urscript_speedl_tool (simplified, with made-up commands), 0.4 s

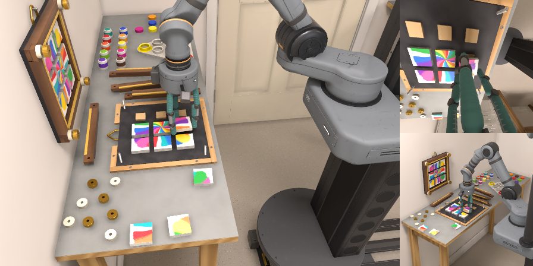R -54 654 730, 0 100 -1, 57 0 82, 59. Camera 700, 0 69 72, 100 0 0

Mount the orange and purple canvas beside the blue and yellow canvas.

speedl(in_tool([0.014, 0.021, 0.011, 0.00, -0.01, 0.13]), a=5)
rq_move(157)
